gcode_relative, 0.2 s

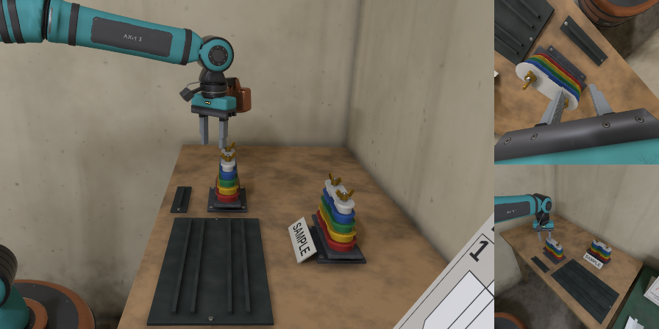R 575 269 151, 0 0 -100, -92 39 0, 47. Camera 830 -779 465, -15 93 -33, 99 17 3

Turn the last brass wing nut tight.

G91 G1 X4.6 Y26.8 Z0.4 A0.0 B0.0 C0.0 S46.7
